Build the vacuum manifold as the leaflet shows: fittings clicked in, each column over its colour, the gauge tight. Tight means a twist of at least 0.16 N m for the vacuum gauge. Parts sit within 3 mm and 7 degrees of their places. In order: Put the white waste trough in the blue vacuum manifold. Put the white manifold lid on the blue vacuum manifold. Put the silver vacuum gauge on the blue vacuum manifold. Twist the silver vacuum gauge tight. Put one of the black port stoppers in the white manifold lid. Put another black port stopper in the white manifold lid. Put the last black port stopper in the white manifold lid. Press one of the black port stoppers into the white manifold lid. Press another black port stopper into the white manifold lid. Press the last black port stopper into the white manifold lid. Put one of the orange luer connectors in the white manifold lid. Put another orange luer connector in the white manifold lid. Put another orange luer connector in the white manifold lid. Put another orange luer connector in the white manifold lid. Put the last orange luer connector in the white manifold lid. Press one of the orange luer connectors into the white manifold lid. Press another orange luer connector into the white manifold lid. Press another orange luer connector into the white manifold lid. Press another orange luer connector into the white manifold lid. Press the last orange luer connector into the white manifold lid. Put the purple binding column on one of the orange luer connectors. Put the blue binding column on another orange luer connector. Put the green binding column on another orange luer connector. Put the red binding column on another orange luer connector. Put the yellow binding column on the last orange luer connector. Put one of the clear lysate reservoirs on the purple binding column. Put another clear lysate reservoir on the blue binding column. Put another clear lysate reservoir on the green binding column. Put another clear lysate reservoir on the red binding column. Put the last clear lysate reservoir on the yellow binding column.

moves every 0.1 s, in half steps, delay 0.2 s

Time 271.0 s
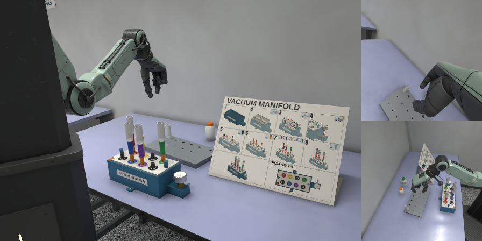C518 R469567573502600504544495590021t520528648i520584650m508552590r487548580e421543470

R530548576503510497500
R522574559503508497500
R515592539503506497500
R511598524503506497500
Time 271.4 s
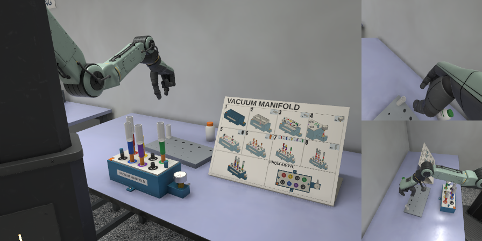C518 R475575589503600505549495587021t520528648i520584650m508552590r487548580e424536481

R507592513
R503584506503502500500
R501568501
R501556499
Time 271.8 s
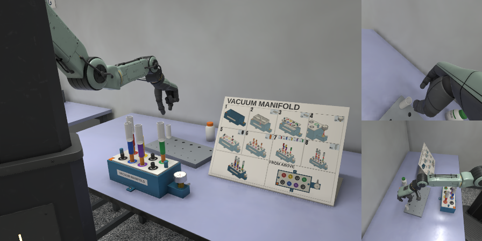C518 R477597594503600505552494585021t520528648i520584650m508552590r487548580e426531487

R500540497
R499524499
R499512499
hold
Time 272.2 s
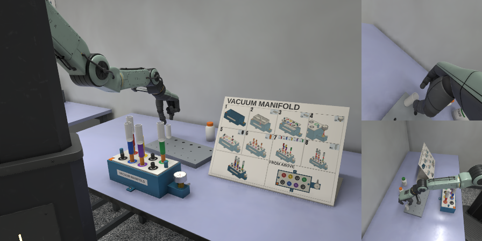C518 R477606594503600506552493585021t520528648i520584650m508552590r487548580e427529488

hold
hold
R500512500
R500526500
R500530500
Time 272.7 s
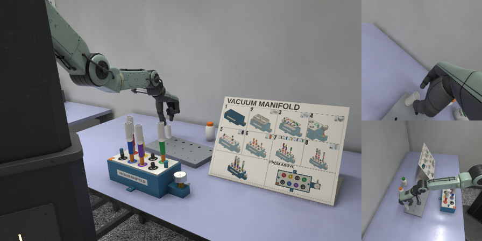C518 R477607594503600506552493585021t520528648i520584650m508552590r487548580e427528489

R500526500
R500520500
R499516499
hold
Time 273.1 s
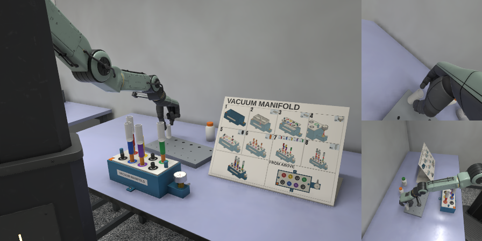C518 R477613594503600506552493585021t520528648i520584650m508552590r487548580e428526491

hold
R500500500
hold
hold
hold
